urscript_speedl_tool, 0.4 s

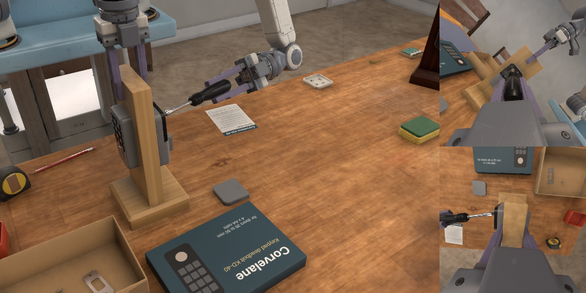R -166 364 664, 0 100 -1, -86 0 -51, 35. L -13 423 767, -72 0 -70, -39 -82 41, 29. Camera 649, 0 60 80, 100 1 0

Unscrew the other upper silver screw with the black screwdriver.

speedl(in_tool([0.000, 0.000, 0.000, 0.00, 0.00, 0.00]), a=5) # right
rq_move(175) # right
speedl(in_tool([-0.002, -0.006, 0.000, 0.02, 0.00, -1.62]), a=5) # left
rq_move(195) # left
